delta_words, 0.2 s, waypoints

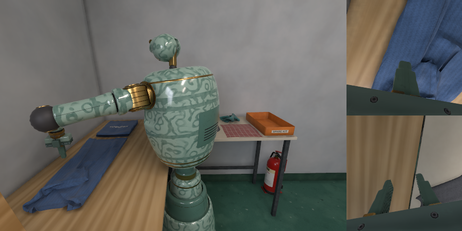R -51 391 1407, -11 98 14, 95 6 31, 43. L -613 455 778, -3 100 5, 97 2 24, 0. Base. Camera 1357, -1 31 95, 100 4 0

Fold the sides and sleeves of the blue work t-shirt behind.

R right 0 L right 9 down 20 near 43 tipnear 1 cw 2
